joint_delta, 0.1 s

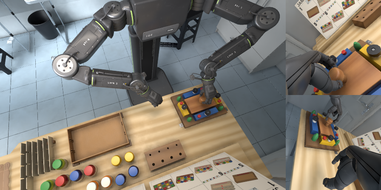R joints 76 60 -106 130 44 -41 37, 397 -124 76, 0 0 -100, 65 76 0, 25, tips 13 13 104, 13 66 105, 5 36 62, -8 34 56, -18 33 49. L joints 90 44 -122 122 31 -64 101, 468 143 62, -1 0 -100, -100 0 1, 28, tips 13 -19 104, 20 -59 105, 5 -60 105, -8 -36 47, -18 -35 43. Torso joints 677. Base. Camera 695 -289 845, -42 14 -90, 33 94 -1

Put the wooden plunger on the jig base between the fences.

R500500500500500500500501t500499500i500501500m500500500r500500500l500500500 L491497499495491501504485t502471490i498514496m500515495r500500500l500500500 B500500500
